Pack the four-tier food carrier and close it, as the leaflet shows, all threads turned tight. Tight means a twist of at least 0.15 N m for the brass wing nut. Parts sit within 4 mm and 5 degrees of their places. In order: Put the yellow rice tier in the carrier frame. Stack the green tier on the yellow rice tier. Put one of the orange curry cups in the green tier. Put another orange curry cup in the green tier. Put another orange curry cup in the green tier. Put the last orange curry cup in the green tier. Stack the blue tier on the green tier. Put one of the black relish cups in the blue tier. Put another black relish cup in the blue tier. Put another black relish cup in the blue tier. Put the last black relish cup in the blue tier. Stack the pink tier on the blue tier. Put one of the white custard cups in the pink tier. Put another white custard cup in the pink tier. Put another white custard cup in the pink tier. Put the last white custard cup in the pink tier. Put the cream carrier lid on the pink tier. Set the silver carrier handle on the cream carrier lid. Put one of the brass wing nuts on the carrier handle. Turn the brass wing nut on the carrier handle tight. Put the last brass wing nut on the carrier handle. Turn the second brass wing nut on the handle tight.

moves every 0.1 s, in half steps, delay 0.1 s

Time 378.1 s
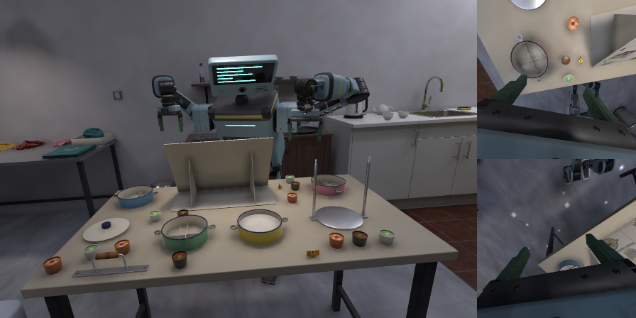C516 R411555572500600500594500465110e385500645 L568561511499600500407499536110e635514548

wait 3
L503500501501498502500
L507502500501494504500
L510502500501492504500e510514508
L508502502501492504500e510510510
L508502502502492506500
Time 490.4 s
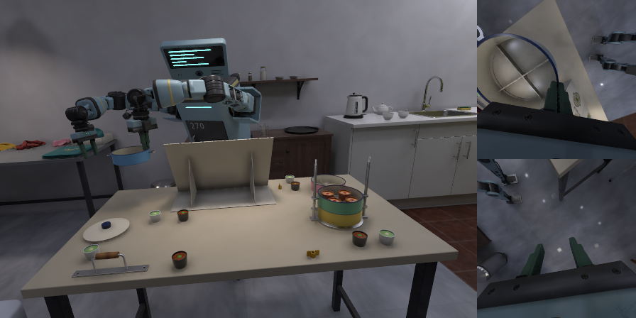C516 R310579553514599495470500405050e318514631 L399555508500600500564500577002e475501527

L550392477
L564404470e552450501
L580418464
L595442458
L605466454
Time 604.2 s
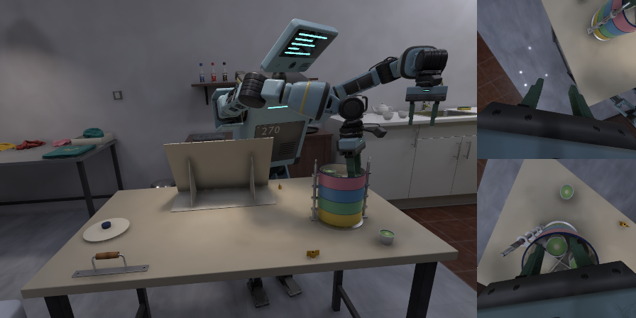C516 R590575437511599492437501423050e514505470 L660543468493599488418501557050e674494552

R483446497
R467456494
R440458488
R417458482
R400458479
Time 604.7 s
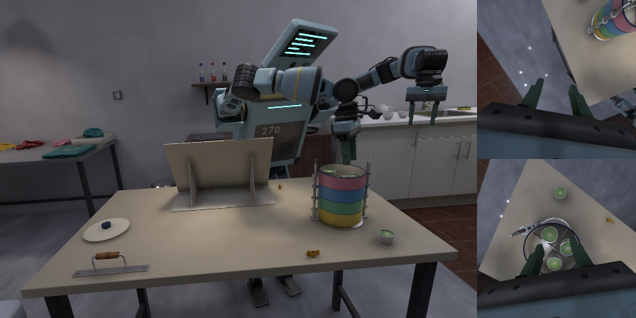C516 R581561435512599491437501423050e501497469 L660543468493599488418501557050e674494552

R396460480e408470501
R395462478501500502500
R396464480
R395464478
R395464478
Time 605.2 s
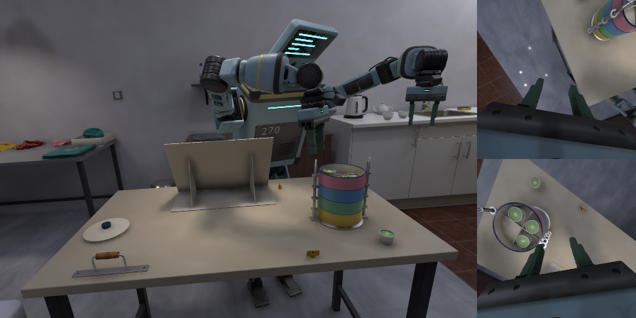C516 R552550429511599491437500422050e475491470 L660543468493599488418501557050e674494552

R404466481
R418472484e444494517
R443482488
R467490494
R485494496
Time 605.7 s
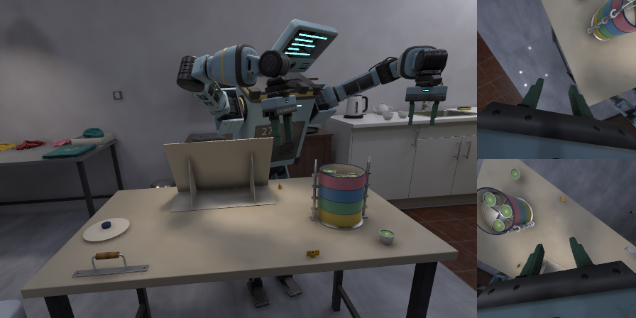C516 R530543425511599491437500423050e461491474 L660543468493599488418501557050e674494552

hold
hold
hold
R500502500502500499500 B500500497
B499501489
B497502478
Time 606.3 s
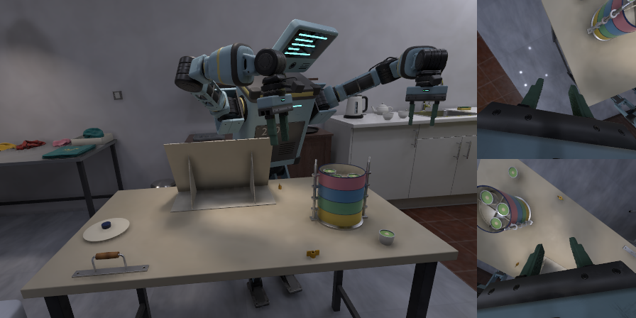C516 R528543425511599492436501423050e459491475 L659543468493599488419501558050e673494550

B495503466
R499498503 B494504455
B493505446
B493506438
B492507432
